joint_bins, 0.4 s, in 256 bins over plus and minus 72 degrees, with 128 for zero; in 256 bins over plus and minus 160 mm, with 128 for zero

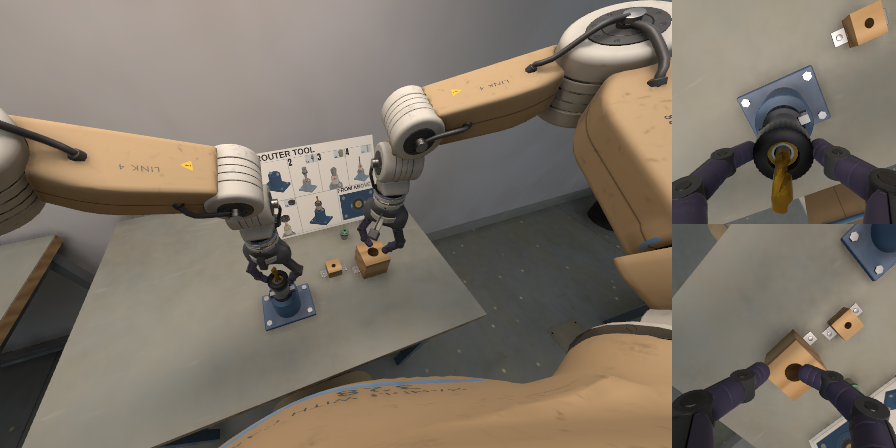R joints 111 27 -117 109 -68 12 126, 373 -221 200, 0 0 -100, 72 70 0, 23, tips 0 -20 146, 0 20 147. L joints 108 -11 -123 82 -55 21 -105, 378 28 163, 0 0 -100, -35 -94 0, 42, tips 0 29 145, 0 -29 146. Torso joints 637. Base. Head -17 48. Camera 93 -26 645, 63 -20 -75, -30 -95 0

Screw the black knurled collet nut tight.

128 128 128 128 128 128 128 47 128 128 128 128 128 128 131 127 124 129 133 130 69 56 128 147 137 128 102 145 127 128 128 128 128 128
